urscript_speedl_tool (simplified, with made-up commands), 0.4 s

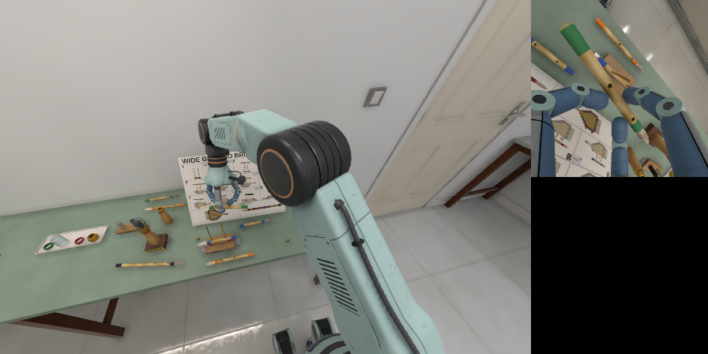R -145 495 364, 2 92 -39, -87 -18 -46, 21, tips 0 -21 132, 11 6 148, -18 11 132. Base. Camera 698, 0 70 72, 100 0 0

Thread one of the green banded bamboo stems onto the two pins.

speedl(in_tool([-0.054, 0.130, 0.059, -0.05, 0.40, -0.45]), a=5)
rq_move(245)
set_thumb([0.000, 0.000, 0.000])
set_index([0.000, 0.000, 0.000])
set_middle([0.000, 0.000, 0.000])
set_base([0.000, 0.000, 0.000])
